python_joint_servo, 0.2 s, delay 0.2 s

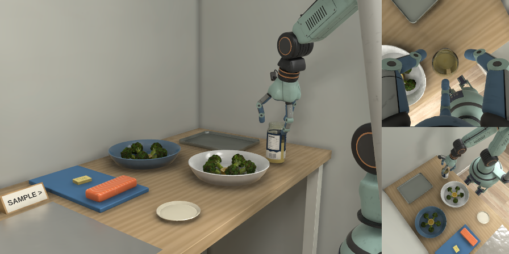R joints 23 -18 131 -1 38 138, 307 -151 981, 26 -21 -94, -91 -38 -17, 78, tips 0 -47 147, 41 24 147, -41 24 147. Torso joints 155. Base. Camera -208 927 1238, 61 -76 -23, -78 -62 -1
arm.servo_j([0.408, -0.320, 2.294, -0.023, 0.657, 2.401])
arm.gripper.move(0.078)
arm.move_thumb(0.000, -0.047, 0.147)
arm.move_index(0.041, 0.024, 0.147)
arm.move_middle(-0.041, 0.024, 0.147)
torso.move(0.155)
base.move(0.000, 0.000, 0.000)

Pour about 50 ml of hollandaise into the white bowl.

arm.servo_j([0.398, -0.254, 2.360, -0.038, 0.524, 2.423])
arm.move_index(0.040, 0.023, 0.147)
